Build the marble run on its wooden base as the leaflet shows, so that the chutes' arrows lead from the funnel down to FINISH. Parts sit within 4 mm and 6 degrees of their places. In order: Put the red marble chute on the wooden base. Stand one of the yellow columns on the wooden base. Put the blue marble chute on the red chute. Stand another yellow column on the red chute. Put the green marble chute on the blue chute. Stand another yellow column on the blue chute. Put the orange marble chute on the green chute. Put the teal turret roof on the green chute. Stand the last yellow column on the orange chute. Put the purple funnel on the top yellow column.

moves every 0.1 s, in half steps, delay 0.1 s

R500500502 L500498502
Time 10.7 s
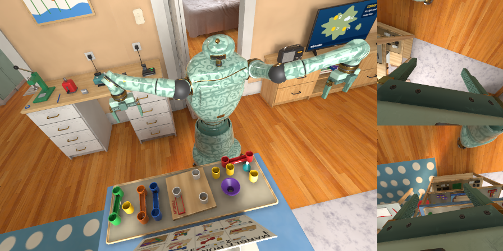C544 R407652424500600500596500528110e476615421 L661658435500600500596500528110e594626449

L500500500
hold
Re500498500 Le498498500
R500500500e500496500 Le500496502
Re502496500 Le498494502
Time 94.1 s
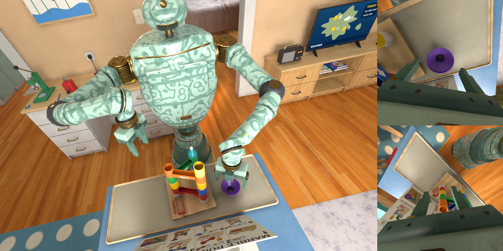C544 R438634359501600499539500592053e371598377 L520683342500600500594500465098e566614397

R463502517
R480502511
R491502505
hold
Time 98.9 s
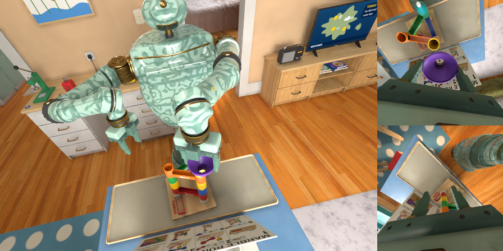C544 R431635362500600500539500592053e363598383 L494619323500600501594500465078e522578388

L500500500498500500500
hold
hold
L499500506
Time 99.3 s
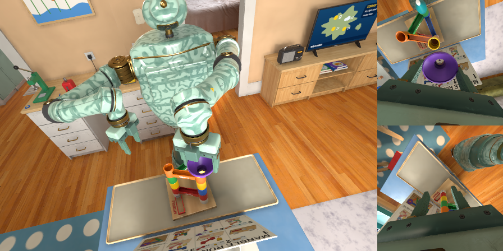C544 R431635362500600500539500592053e363598383 L494619323500600500593500465078e522578388

L496504514
L494506525
L493508535
L492510541
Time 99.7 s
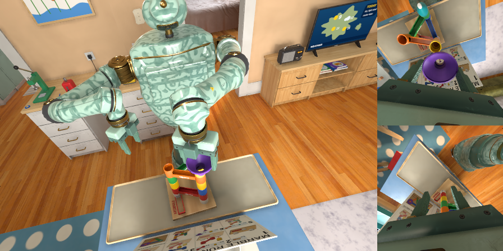C544 R431635362500600500539500592053e363598383 L493620326500600499593499464078e528578387

L490512541
L492512531502498500500
L495512522
L499512510
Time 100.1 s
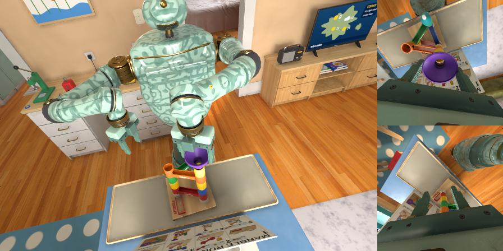C544 R431635362500600500539500592053e363598383 L491623333500600500594500465078e537578388

L499512504500500502500
L500512500
L500512500
L498512502
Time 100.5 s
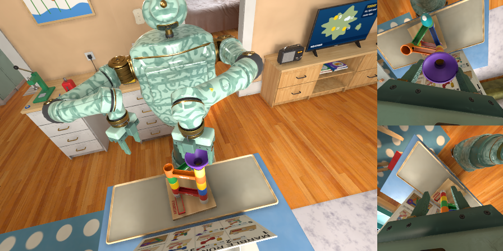C544 R431635362500600500539500592053e363598383 L491625334499600500594500465078e539579387

L498510502
L500508500
L502508500
hold
